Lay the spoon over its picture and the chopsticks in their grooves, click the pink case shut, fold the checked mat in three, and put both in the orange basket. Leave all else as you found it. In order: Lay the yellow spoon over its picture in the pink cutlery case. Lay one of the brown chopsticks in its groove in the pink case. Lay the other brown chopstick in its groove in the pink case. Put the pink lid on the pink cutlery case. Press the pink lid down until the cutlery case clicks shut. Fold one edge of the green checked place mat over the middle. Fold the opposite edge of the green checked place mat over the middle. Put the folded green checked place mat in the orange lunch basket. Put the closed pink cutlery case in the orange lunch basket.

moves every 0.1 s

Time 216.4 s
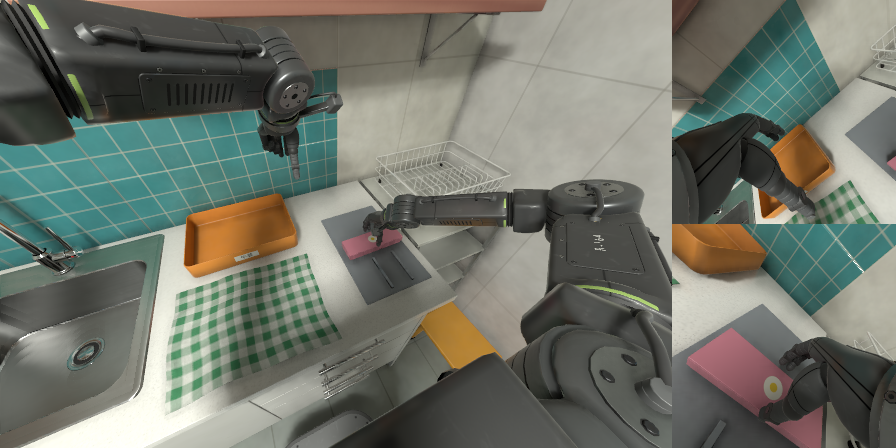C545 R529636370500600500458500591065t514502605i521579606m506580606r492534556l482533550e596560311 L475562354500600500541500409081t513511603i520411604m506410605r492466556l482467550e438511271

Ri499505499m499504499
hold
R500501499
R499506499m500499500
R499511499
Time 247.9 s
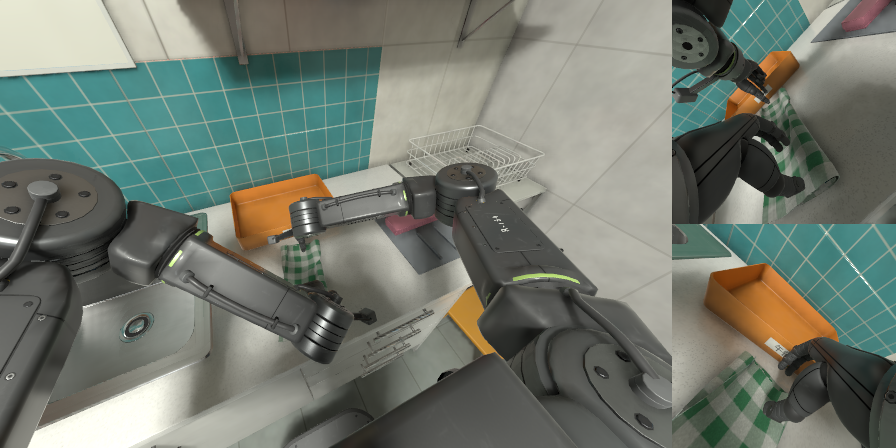C545 R474623353499600502468498595044t513511604i520568605m505567605r491534555l482533550e556563328 L490623303499600504532504405043t512489605i520433605m505433605r492466556l482467550e435539283

R499507496 L494508499
R498516494 L488517498e488516500
R497522493 L484524498e484523500
R496524493 L484525498500501500500e483525500
R497520495 L488521498e488522500
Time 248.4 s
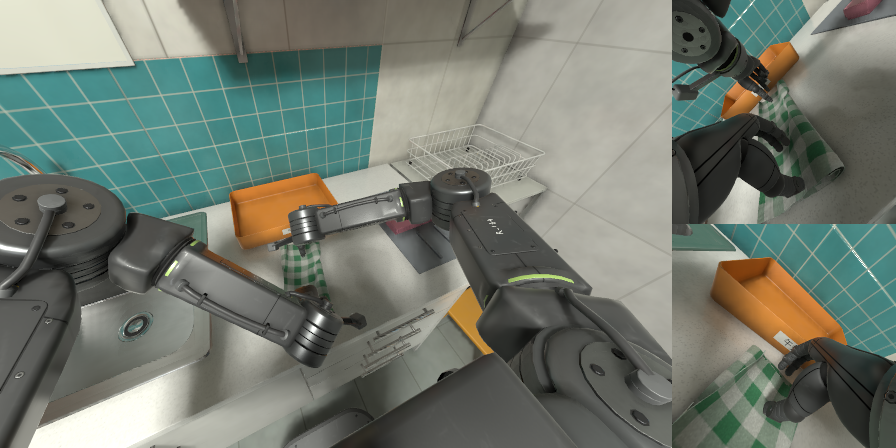C545 R473629351500600502468498595044t513511604i520568605m505567605r491534555l482533550e555566328 L486628303499600503532504405043t512489605i520433605m505433605r492466556l482467550e431544283

R499516496t500503500i500497500m500497500 L493517499t500496500i500503500m500503500
R501510496t500505500i500495500m500495500 L497511499500500500500t500494500i500505500m500505500
R501505496t500505500i500495500m500495500 L499505501t500494500i500505500m500505500
R501503496t500505500i500495500m500495500 L498504502i500505500m500505500
R501503497t500504500i500495500m500495500 L498504504t500495500i500505500m500505500
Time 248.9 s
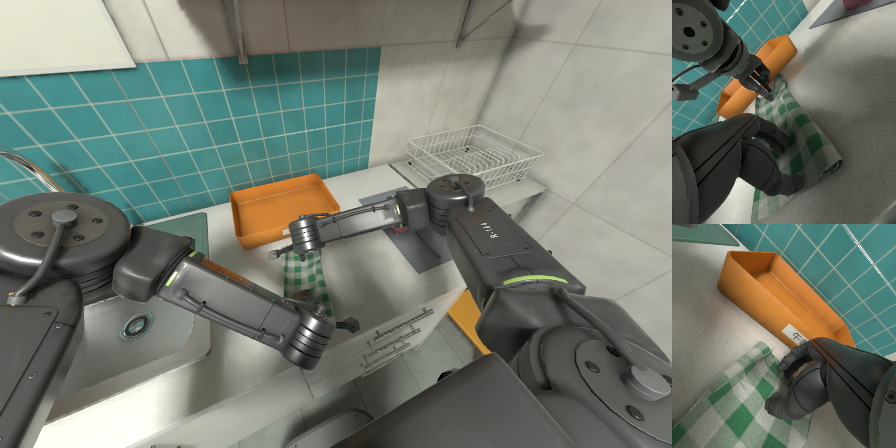C545 R473633351499600502468497595035t513516604i520563606m505563605r491534555l482533550e554569329 L484633304499600503531503405036t512486605i520438605m505438605r492466556l482467550e429548284

R501503496t500504500i500494500m500495500 L497504505i500505500m500505500e497505500
R501503496t500504500i500494500m500495500 Lt501499500i500505500m500505500e497506500
R501503495499500499500t500505500i500494500m500495500 L498504504i500505500m500505500
R501503495t500505500i500493500m500495500 L498503503i500505500m500505500
R502503495t500505500i500492499m500495500 L498503504i500505500m500505500e496507499
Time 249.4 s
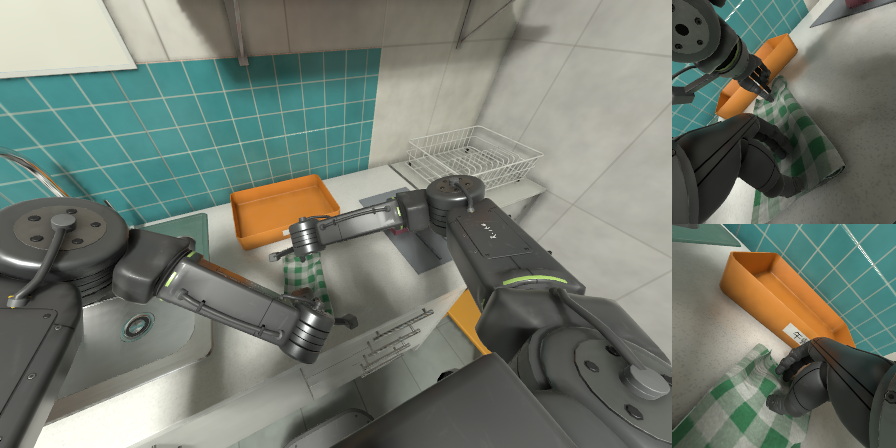C545 R473633349499600502468498595025t513520605i520558606m505557605r491534555l482533550e554569329 L484633305499600502531502405030t512489605i520446605m505446605r492466556l482467550e428550284

R502503495t500505500i500492499m500495500 L498503504t501497500i500505500m500505500e499505500
R502503495t500505500i500492499m500495500 L498503504t501497500i500505500m500505500e500504500
Rt500505500m500495500 L498503504i500505500m500505500e499503500
R501503495t500506500i500494500m500495500 L498503503i500506500m500506500e500503500
R502503495t500506500i500494500m500495500 L498503503t501496500i500506500m500506500
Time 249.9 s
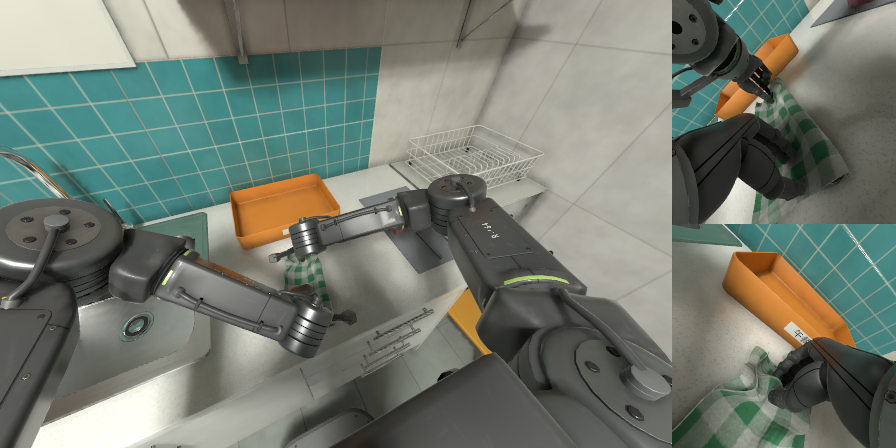C545 R474632348500600502468498595012t513525605i520550606m505550606r491534555l482533550e555569328 L483632307499600502531502405026t512492605i520454606m505454606r492466556l482467550e427550283

Rt500507500i500493500m500494500 Li500506500m500506500
Rt500508499i499493499m500494499 Li500506498m500506499
Rt499508499i499492498m500493499 Lt501487499i499504498m500504498
Rt499506499i499495499m500497499 Lt502471495i497509496m499509494r500500498l500500499
Rt501520493i498491497m499491496r500500499l500500499 Lt504458487i495514493m498514490l500500498
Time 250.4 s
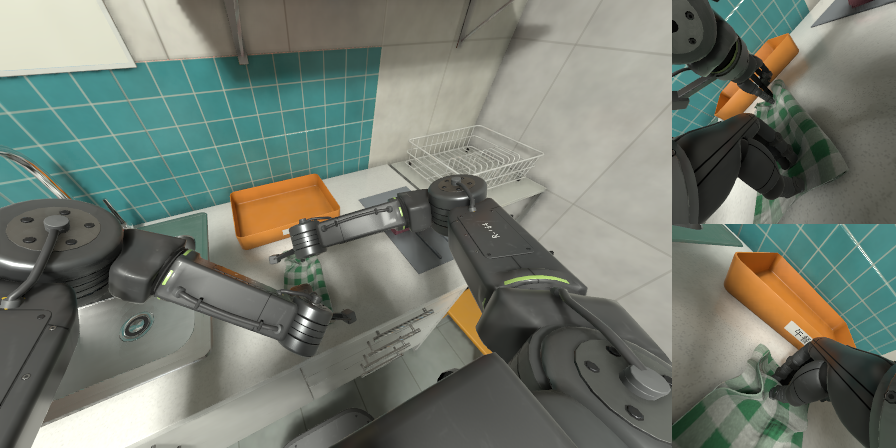C545 R474633347500600502468498595004t513529606i521543606m506547606r491534555l482533550e555569328 L483633307499600502531503405009t512484604i519463603m505463603r492466555l482467550e427550283

R500502499t503534484i495484493m498484491r500500498l500500498 L499502501t505461484i494515491m498515490r500500497
R500496499t505542474i493480489m497479487l501500498 L499494500i494514492m498514491l501500498
R500487500r500500498l501500498e500487502 L499486500t505467484r500500498l501499498e502484499
R500477500t506541475r500500498l501500498e500475503 L499475499t505466484r500500498e502474497
R500468499r500500498e499466503 L500468497t505465483r500500498l500500498e503464495
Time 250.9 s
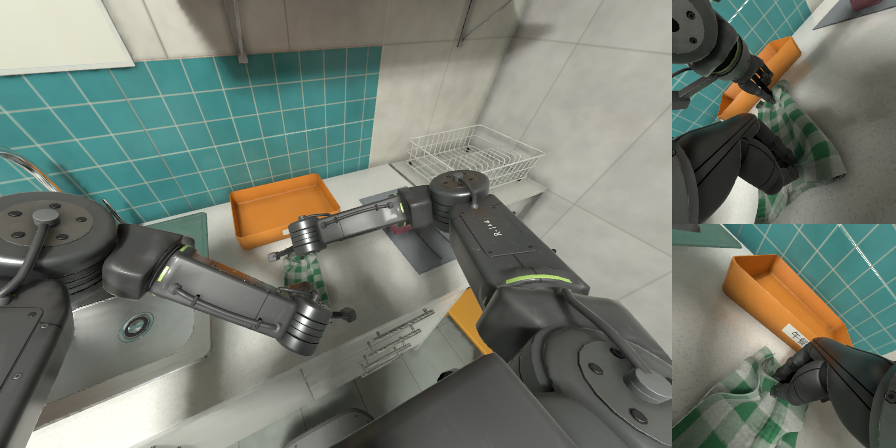C545 R474630346500600501468499595000t513531605i520543606m506543605r492534552l482533548e555565328 L483630307499600503532503405000t512477603i518465603m505465603r492466552l483466546e427546282

R500464499r500500498l500500498e499463503 L500464496r500500498l500500498e504458493
R500464499500500500500r500500498l500500498e498463501 L500464497t505464483m497514490r499500498e505456491
R499468500r500500498e497465500 L499469498r499500498l500500498e504462490
R499475500r500501498l500501498e497470499 L500475498t505464482r500499498l500499499e504469491
R499484499r500501498e497479499 L500484498l500499499e503481494
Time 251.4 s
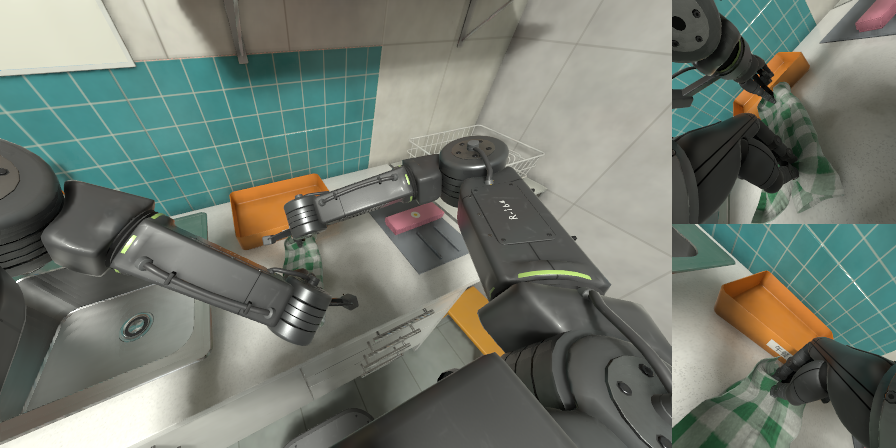C545 R474616347500600502468498595000t513531605i520543606m506543605r492534549l482533545e555551329 L483616306499600503531504405000t512476603i519465603m505465604r492466549l482466544e429530279

Lr500499499e502490497
Rr500501499l500501499 L499497499l500499499
Rr500501499 Lr499499499
Rl500501499
Lr500499499
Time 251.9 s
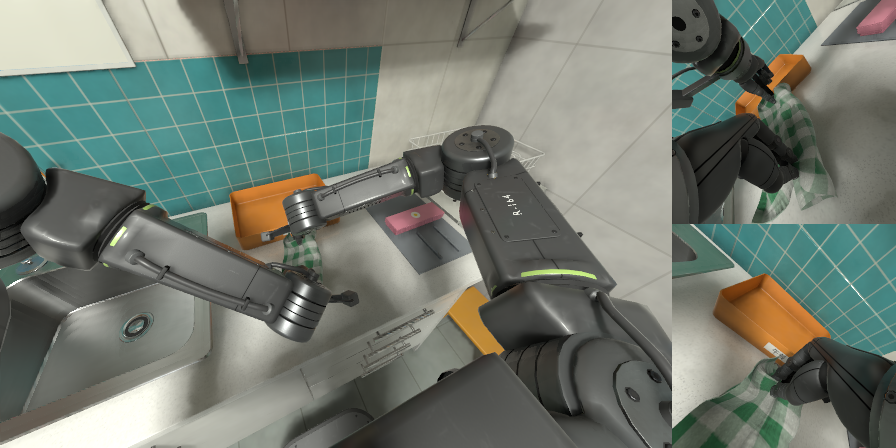C545 R474615347500600501468499595000t513531605i520543606m506543605r492536547l482535543e555548329 L483614306499600503531503405000t512476603i519464603m505465604r491464547l482465543e429527278

hold
hold
hold
hold
hold
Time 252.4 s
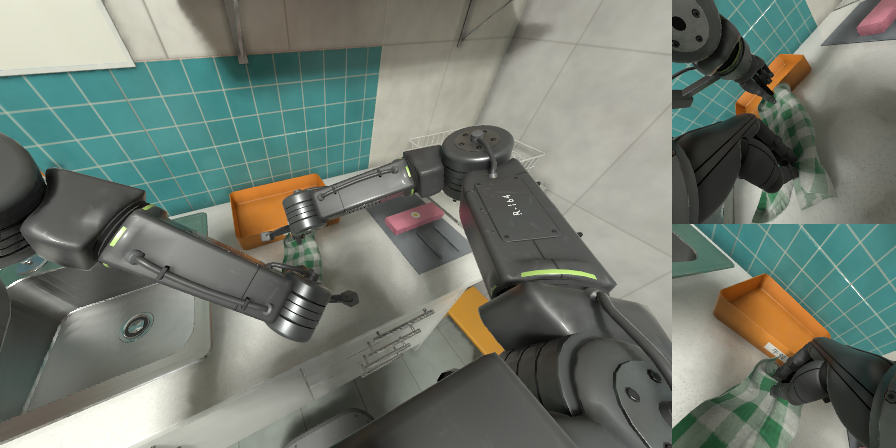C545 R474615347500600501468499595000t513531605i520543606m506543605r492536547l482535543e555548329 L483614306499600503531503405000t512476603i519464603m505465604r492464547l482465542e429527278

hold
R500499500500501500500 L499499499
R501497503499504501500 L496497504499504500500
R503495507499508502500e498493499 L491495509497508501500
R505491512498513503500e497488499 L485491517496513501500
R506488517497518504500e495481498 L480488522494517501500e467496485
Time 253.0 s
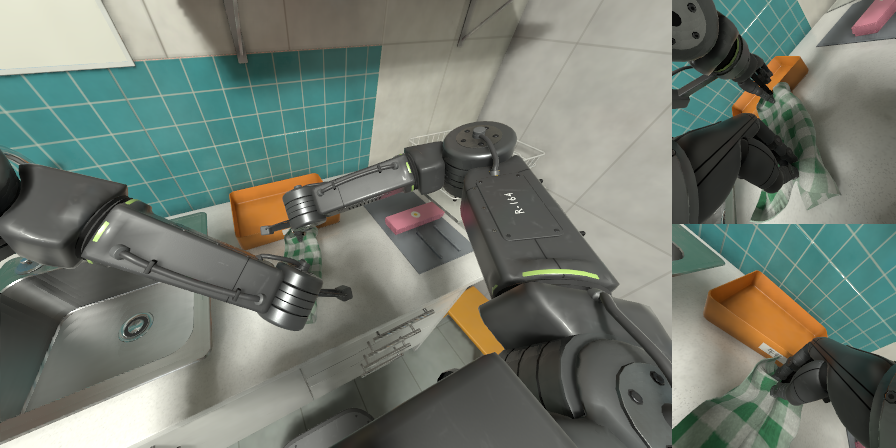C545 R475613349498600500476499597000t513531605i520543606m506543605r492536547l482535543e554546328 L480613309498600501524501403000t512476603i519464603m505465604r492464547l482465542e425526276

R507486521496522505500e494480498 L477486526494520501500e458505484
R508486522496523505500e494484498 L475486528493522501500e457515484
R508485523496524505500e494483497 L474486529493523501500e462512484
R509485523496524505500e495485497 L474485530493523502500
R509485523496524505500e493485497 L475485530493524502500
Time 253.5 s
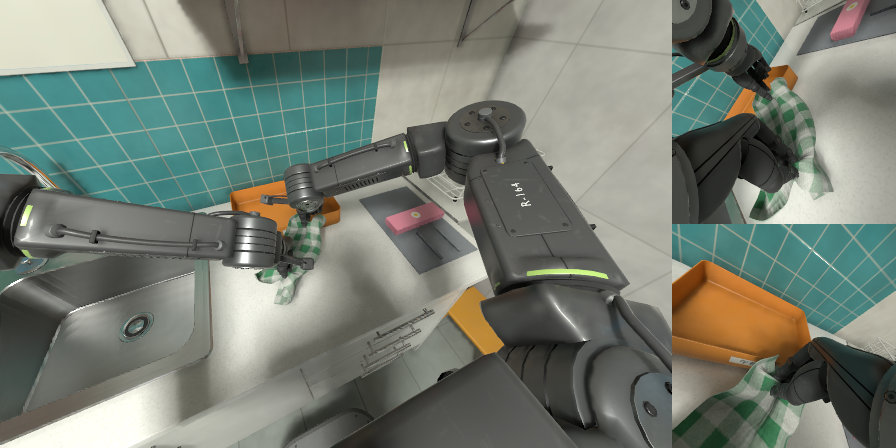C545 R478608359490599496508505600000t513531605i520543606m506543605r492536547l482535543e553539327 L471608320495599491494490401000t512475603i519464603m505465604r492464547l482465542e411528269

R509486522496524505500e491486497 L475485531494524502500
R508486523497524505500e490490498 L476487532494523501500
R507489523498524505500e490494499 L476489533496523501500
R505492522501523505500e487494499 L477492535502522502500
R503495522503521505500e484494499 L477495537508522503500
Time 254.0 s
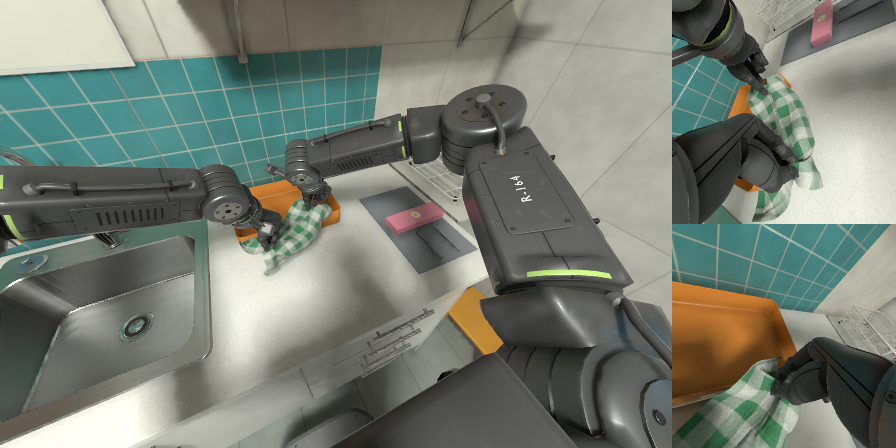C545 R481603369481598496540511591000t513532605i520542606m506543605r492536547l482535543e549534326 L460603334489598486463483409000t512475603i519464603m505465603r492464547l482465542e406531267

R501498521505521505500e482496499 L479498539513522502500
R500499521506520505500 L479500540514521502500
R500501521507520505500 L479502541515521502500
R499501521507520504500 L479502542515521502500
R499502521507521504500 L480502543516521502500
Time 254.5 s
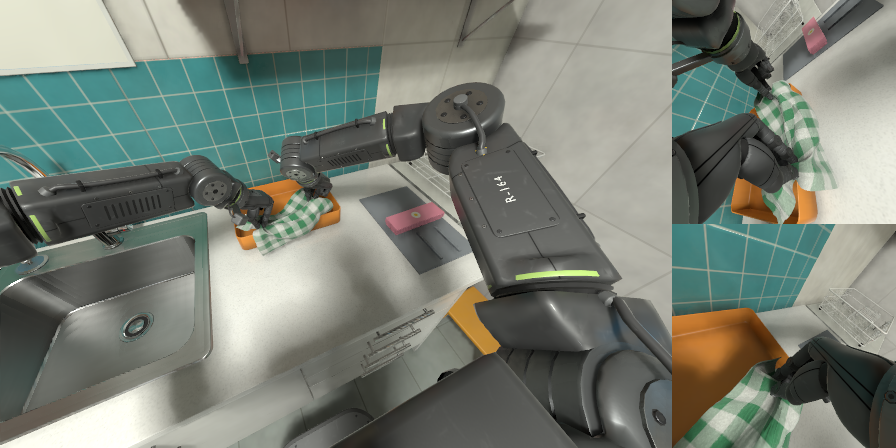C545 R481603378475596510564509577000t513532605i520542606m506543605r492536547l482535543e543535326 L451603352485599508437497422000t512476604i519464603m505465603r492464547l482465542e404541269

R499502520507521504500 L480502542516521502500
R499503518507520505500 L482504538515520502500
R499507516506519504500 L484507532514519502500
R499516513506514501500 L487517526511514502500m497514490
R499527511505508498500 L489528521507509502500
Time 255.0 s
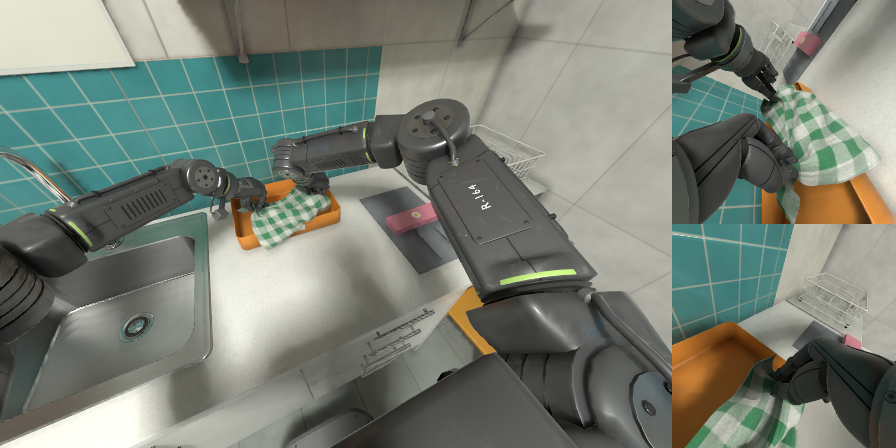C545 R480606387474593526582507557000t513532605i520542606m506543605r492536547l482535543e535540327 L444605368488595530419508442000t512476604i519465603m505466603r492464547l482465542e407556273

R498537508504504495500e474527499 L492539515504504501500e520531511
R497543507504501494500 L495545510
R496543509 L496543511
R494540511502500497500 L496539512
R494533509 L497532511
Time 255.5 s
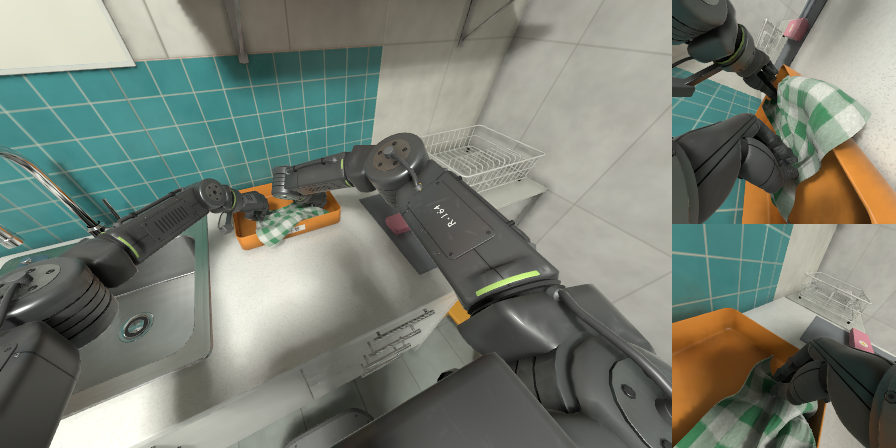C545 R479622391481593530584499554000t513532605i520542606m506543605r492536547l482535543e525552326 L441622375489593534416509446000t512476604i519465603m505466603r492464547l482465542e416569277

R494526506501500499500 L501527507
R494521501501500499500 L503521504
R495517499501500499500 L504518502
R498511499 L501511499
R503508500t505539476m497483489 L498506497t505464482m497513490
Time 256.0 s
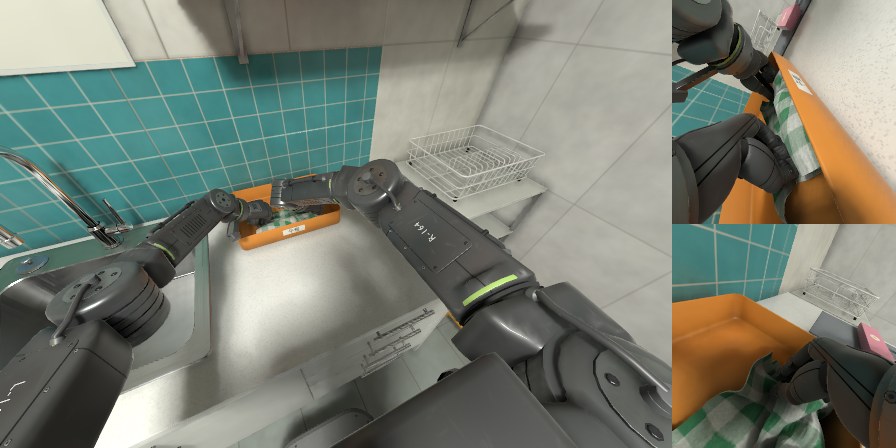C545 R476631393483593531584497554000t514531605i520542606m506543604r492536547l482535543e519561324 L441631378489593534416509446000t512476604i519465603m505466603r492464547l482465542e427575280

R505505502t503528486i497490495m499492495r500500501l500500501 L495502496t504473489i498504497m499503496r500501501l500500501
R506504502t500502497i500509500m500511501r500499505l500499502 L495500496t502494499i502485503m501482502r500502505l501502505
R506503501t498482499i500523500m501523502l501498506 L495500496t501512501i502473503m502470503l500501505
R506502501t497478499m500524502r500499506l500499504 L496500496t500517502i502474502m499472502l501502506
R506501500t498475500i499518499m498524502 L496500496t500517501i501479499m499481500r500500502l500501503
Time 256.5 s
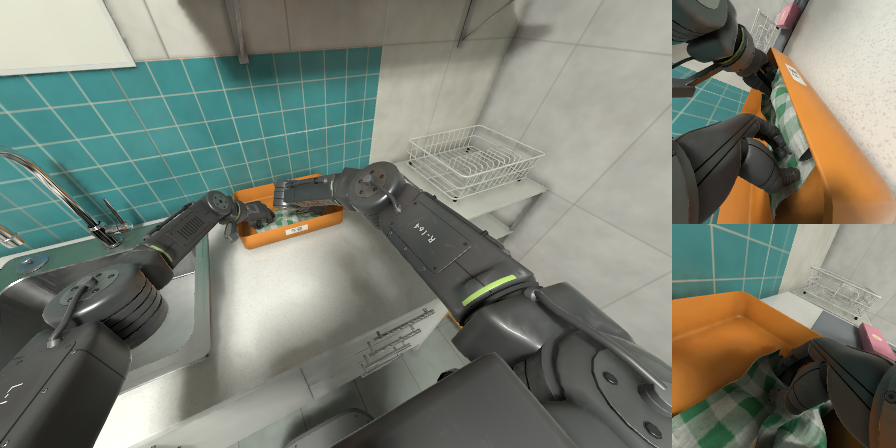C545 R478632395483593531584497554026t513521604i521560606m507557604r492534553l482533548e520562324 L439632377488593534417509446028t512481604i520443606m506439606r492466552l482466548e426575280

R506501501t498482499i499508500m497519501r500499503l500500501 L496500496t500510500i499485498m499493499r500500502l500501502
R506501501t499487499m496515501l501499502 L496500496t501507500i499494500l500500501
R505501501m497511501 L496500496t502506500i500499501r500500502
R505502501t500505500i500497499m500501501 L496500496
R505502500t501522499i499491499m501491500r500500498l500500499 L496500496i500502500r500500502
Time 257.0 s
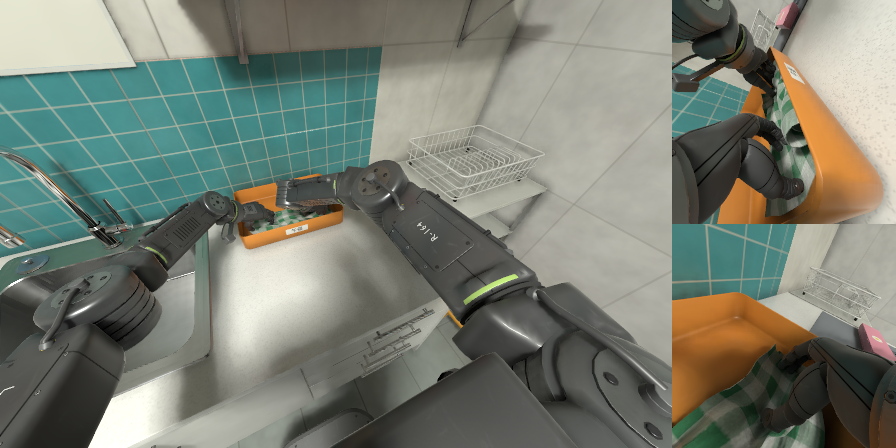C545 R479632395483593532584497554052t512505603i520567606m504571604r492533556l482533550e521561325 L437632377488593534416509446046t511490604i520431605m506432605r492466554l482467550e424575279

R505502500t503535494i499485497m501484498l500500498 L496500496
R505502500t503536490i499484497m500482497r500500497 L497500496t502503500
R504501500t502520494l501500498 L497500496t503502500
R504500500t500502501i500495500m500494501r500500498l501501498 L496500496t503501500
R504500501t498493504i500498501m500499502r500500498 L495500496
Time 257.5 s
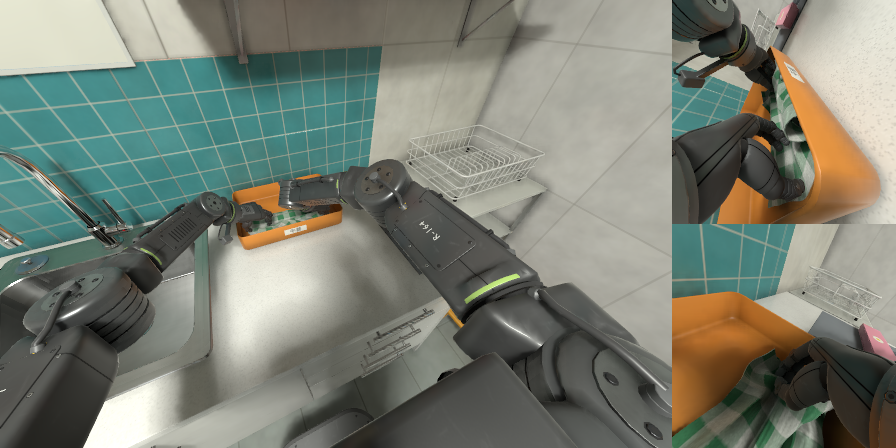C545 R481632396483593532584497554000t515539598i519551603m505552601r492533552l483533547e523561325 L436632376488593534416509446045t512490604i520432605m506432605r492466556l482467550e421575278

R505498501t498492504r500500498l500500498 L496499496
R504492500m500500502r500500498l500500498 L497493496t502502501
R503484500t499495502i501500501m500502503r500500498 L499484497
R501472499t499496502i501501501r500501499l500501499 L500472497
R501463498t499491502i501506501m500505501r500501504l500500504 L500462497t499498500e486477498
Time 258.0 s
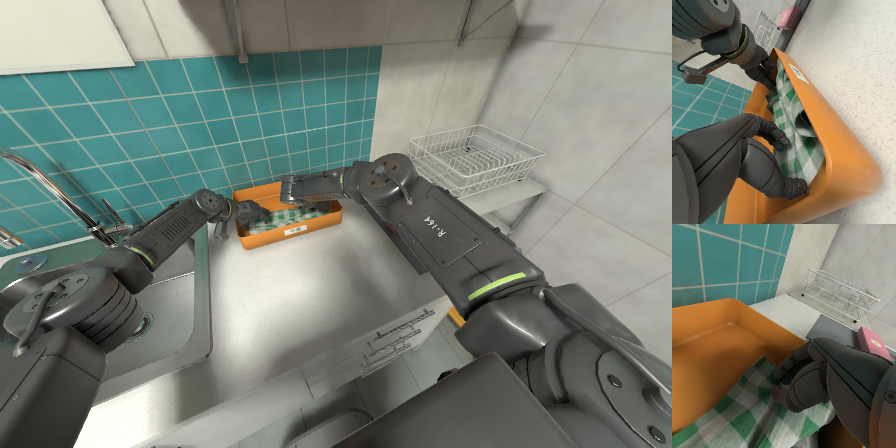C545 R482628396483593531584497554009t513530603i520550605m505552605r492534549l482534544e525558325 L435628375488593534417509446047t514491605i520432605m506432605r492466556l482467550e418573276

R501458497t499487502i500511501m500509501l500499505 L501458496t498498500
R501459498t499483501i500516501m500514501l500500503e504475500 L500458497
R501465498i500512500m500511500r499500502l500500501 L501465497t499499500
R501473499l500500501 L501473498
R500483499r500500501 L501483498
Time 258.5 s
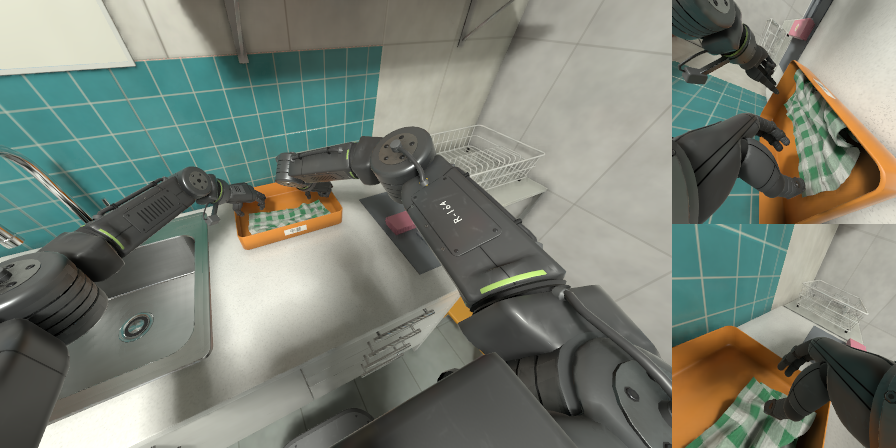C545 R482613396483593531584497554042t512512605i520567605m505567605r491534554l482533549e528548326 L435613375488593534417509446045t513490605i520432605m506432605r492466556l482467550e413564276

R500491499r500500501
Rl500500501 L500496498
hold
hold
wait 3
L501499497
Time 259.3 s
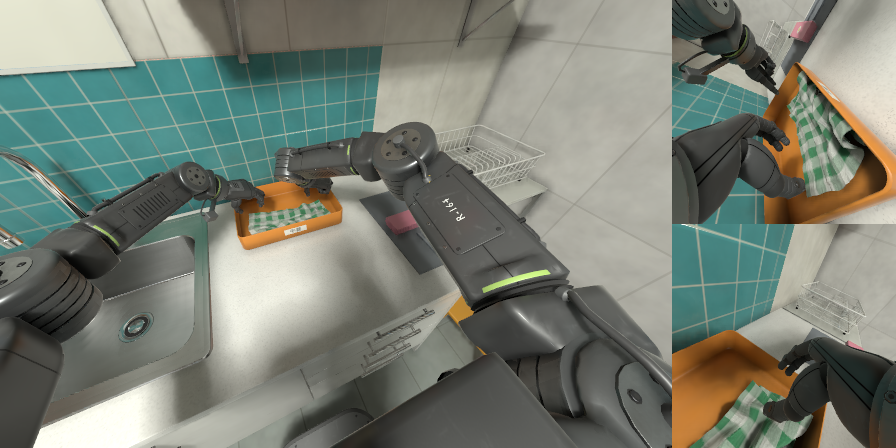C545 R482611396483593531584497554044t512511605i520567605m505567605r491534555l482533550e528547326 L435611375488593534417509446045t513490605i520432605m506432605r492466556l482467550e412563275

hold
hold
hold
R511499498499495498500t501498500i500503500m500503500 L498496488t500503500i500497500m500497501
R522498497499490495500t501492500i500508500m500509500 L495493478t500509500i500491500m500491501
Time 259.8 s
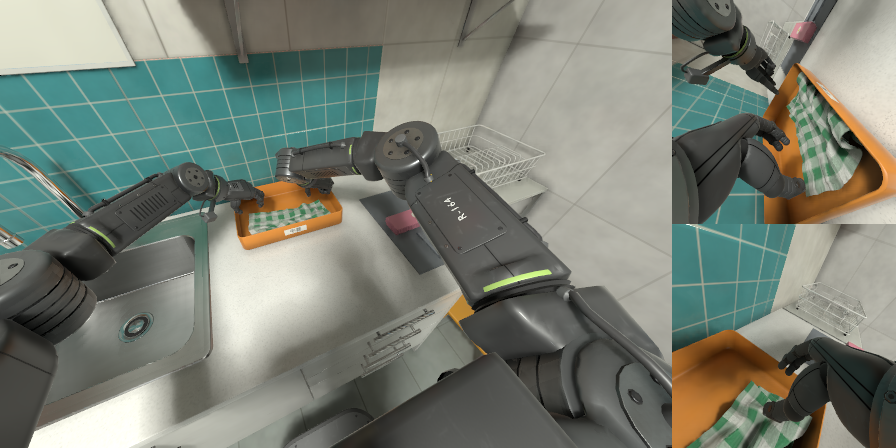C545 R484611396483594530582497557047t513510605i520569605m505569605r491534555l482533550e529547326 L434610373488593534417509446048t513491605i520431605m506430605r492466556l482467550e411563275

R536497495498485493500t500487500i500513500m500514500 L492490467t500514500i500486500m500486500
R545497493498481491500t500488500i500512500m500512500 L491488460t500516499i500486500m500483500
R552498492498478491500e556483500 L490487456t500513498i500490499m500487499
R555498491498477491500e561488497 L490487455i500494499
R555499491498477492500e567497493 L489488455i500496499
